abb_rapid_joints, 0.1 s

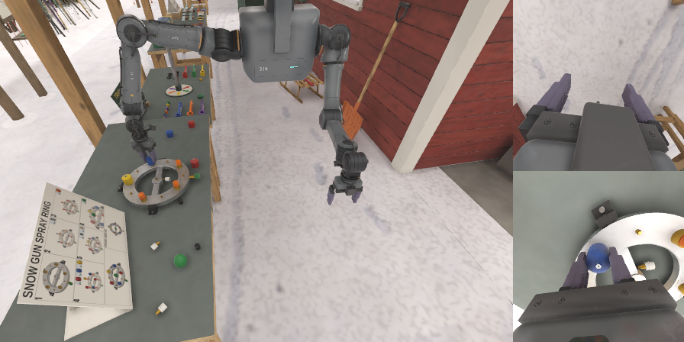R joints 140 61 137 98 -3 14 123, 202 -657 65, 0 0 -100, 23 97 0, 38. L joints 20 -1 -6 82 4 -102 1, 541 206 48, 0 0 -100, 0 -100 0, 94. Torso joints 529. Base. Camera 1157 -175 832, -73 4 -69, 8 100 -3
T_ROB_R: MoveAbsJ [140.0,61.4,136.9,97.9,-3.1,13.7,123.3], vmax, fine, tool0;
T_ROB_R: g_MoveTo 38.1;
T_ROB_L: MoveAbsJ [19.7,-1.1,-5.7,82.0,4.5,-101.8,1.3], vmax, fine, tool0;
T_ROB_L: g_MoveTo 94.0;
Set_torso [529.2];
Set_base [0.0,0.0,0.0];

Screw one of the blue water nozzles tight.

T_ROB_R: MoveAbsJ [140.2,61.5,137.0,97.7,-3.4,13.9,124.1], vmax, fine, tool0;
T_ROB_R: g_MoveTo 32.2;
T_ROB_L: MoveAbsJ [19.8,-1.1,-5.7,81.9,4.5,-101.8,1.4], vmax, fine, tool0;
